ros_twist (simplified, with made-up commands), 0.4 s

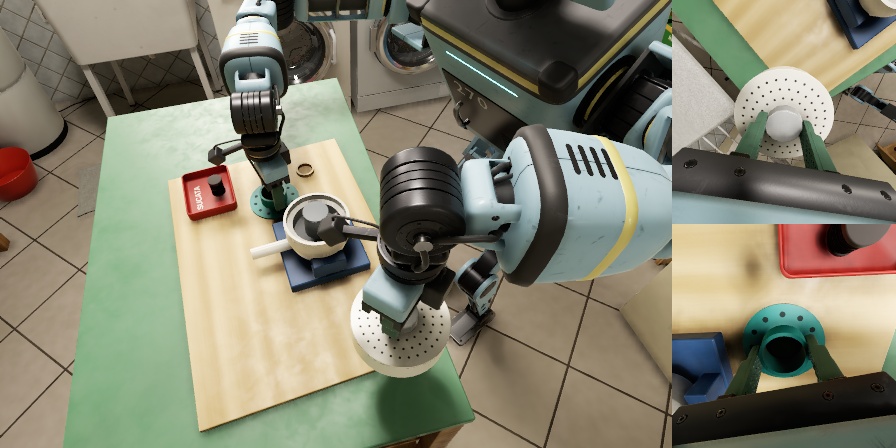R 549 -148 871, 0 -1 -100, -9 -100 1, 54. L 569 265 1047, 0 0 -100, -93 -36 0, 42. Base. Camera 752 424 1536, -32 -52 -80, -83 56 -4

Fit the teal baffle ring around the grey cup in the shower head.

right_twist: {linear: {x: -0.001, y: 0.003, z: 0.135}, angular: {x: 0.00, y: 0.00, z: 0.00}}
right_gripper: {position: 0.051}
left_twist: {linear: {x: 0.000, y: 0.000, z: 0.000}, angular: {x: 0.00, y: 0.00, z: 0.00}}
left_gripper: {position: 0.032}
cmd_vel: {linear: {x: 0.000, y: 0.000}, angular: {z: 0.000}}
